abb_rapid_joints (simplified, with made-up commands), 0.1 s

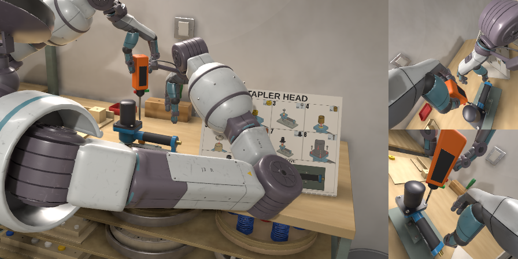R joints 104 39 -48 113 67 -85 24, 738 -65 164, 2 5 -100, 79 61 5, 75, tips 21 10 154, 34 105 155, 9 106 155. L joints 125 36 -56 112 74 -98 45, 698 38 302, -2 1 -100, -91 42 2, 35, tips 21 -29 153, 33 -84 154, 9 -86 154. Torso joints 288. Base. Camera -325 -712 594, 82 44 -37, 49 -87 6
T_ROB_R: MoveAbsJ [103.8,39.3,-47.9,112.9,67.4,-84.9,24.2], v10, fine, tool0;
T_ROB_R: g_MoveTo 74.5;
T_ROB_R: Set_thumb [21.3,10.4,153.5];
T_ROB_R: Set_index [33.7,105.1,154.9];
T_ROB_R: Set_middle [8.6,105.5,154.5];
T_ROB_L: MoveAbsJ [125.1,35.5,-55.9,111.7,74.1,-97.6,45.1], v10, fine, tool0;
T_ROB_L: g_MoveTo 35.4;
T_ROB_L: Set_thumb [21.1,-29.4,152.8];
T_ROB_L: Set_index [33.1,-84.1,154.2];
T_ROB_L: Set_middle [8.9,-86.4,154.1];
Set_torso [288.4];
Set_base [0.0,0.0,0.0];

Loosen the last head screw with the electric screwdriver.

T_ROB_R: g_MoveTo 74.6;
T_ROB_R: Set_thumb [21.5,10.2,153.6];
T_ROB_R: Set_index [33.7,105.4,154.9];
T_ROB_R: Set_middle [8.7,106.2,154.5];
T_ROB_L: MoveAbsJ [124.8,35.6,-55.9,111.8,74.0,-97.5,45.1], v20, fine, tool0;
T_ROB_L: g_MoveTo 20.3;
T_ROB_L: Set_thumb [25.9,-73.1,136.0];
T_ROB_L: Set_index [30.6,-61.6,146.8];
T_ROB_L: Set_middle [7.9,-64.9,146.1];
Set_base [0.0,0.2,0.0];
